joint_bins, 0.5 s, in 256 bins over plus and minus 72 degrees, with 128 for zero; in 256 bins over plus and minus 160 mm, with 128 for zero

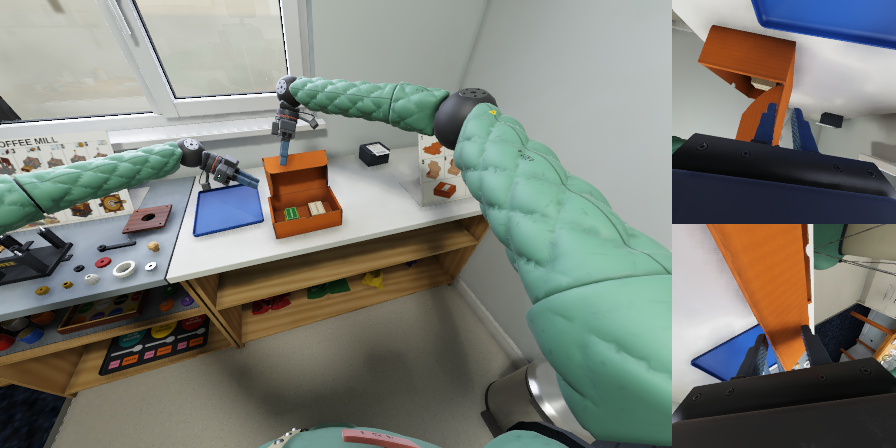R joints 97 10 -96 65 127 -93 -45, 841 136 992, -44 20 -87, -89 -23 40, 47. L joints 84 56 -91 92 138 -56 -67, 841 246 911, 2 -82 -57, 99 8 -7, 22. Torso joints 581. Base. Camera 147 2 1346, 73 -5 -68, -6 -100 1

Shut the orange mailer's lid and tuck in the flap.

136 140 121 163 103 156 141 108 121 114 126 117 123 124 112 0 127 128 128 128
